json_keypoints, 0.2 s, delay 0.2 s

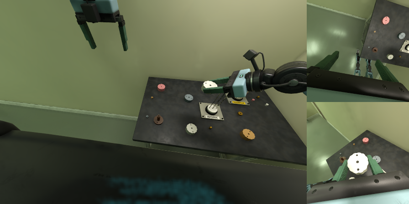R 475 -185 256, 41 67 -62, 85 -53 0, 56. L 485 218 394, 0 0 -100, 0 -100 0, 110. Base. Camera 126 10 556, 61 8 -79, 13 -99 0
{"right": {"points": [425.5, -264.7, 330.7, 442.9, -164.7, 256.3, 507.5, -204.8, 256.3]}, "left": {"points": [484.9, 217.9, 514.3, 484.9, 152.8, 394.4, 484.7, 282.8, 394.2]}, "base": [0.0, 0.0, 0.000]}

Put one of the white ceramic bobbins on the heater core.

{"right": {"points": [442.2, -333.1, 334.2, 428.6, -234.6, 259.4, 493.3, -247.8, 259.3]}, "left": {"points": [484.4, 217.4, 514.8, 484.5, 152.4, 394.9, 484.3, 282.4, 394.8]}, "base": [0.0, -0.1, 0.000]}
